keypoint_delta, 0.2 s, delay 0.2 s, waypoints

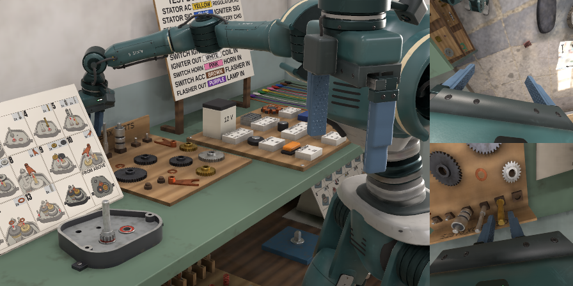R -333 538 1612, -13 99 11, -64 0 -77, 29. L 137 217 626, 0 100 0, 33 0 -95, 110. Base. Camera 635, 0 33 94, 100 0 0

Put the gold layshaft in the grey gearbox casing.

R500500500482500478518500522 L500501500 B500500500
